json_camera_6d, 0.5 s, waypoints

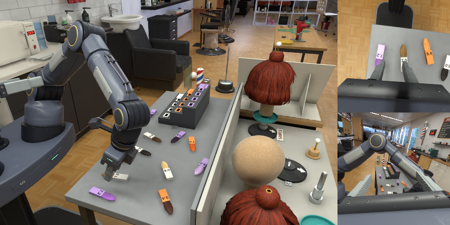R -323 -67 559, 62 -32 72, 77 5 -64, 110. L -165 172 732, -34 74 57, 34 -47 81, 42. Base. Camera 559, -2 -88 -48
{"right": {"position": [-0.323, -0.067, 0.559], "rotation": [-0.165, -0.946, -0.280, 0.768, 0.055, -0.638], "gripper": 0.110}, "left": {"position": [-0.165, 0.172, 0.732], "rotation": [-0.874, -0.477, 0.094, 0.344, -0.469, 0.814], "gripper": 0.042}, "base": [0.000, 0.000, 0.000]}

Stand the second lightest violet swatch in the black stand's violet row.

{"right": {"position": [-0.323, -0.067, 0.559], "rotation": [-0.166, -0.946, -0.279, 0.768, 0.054, -0.639], "gripper": 0.110}, "left": {"position": [-0.201, 0.206, 0.711], "rotation": [-0.770, -0.633, 0.078, 0.434, -0.430, 0.792], "gripper": 0.042}, "base": [0.000, 0.000, 0.000]}
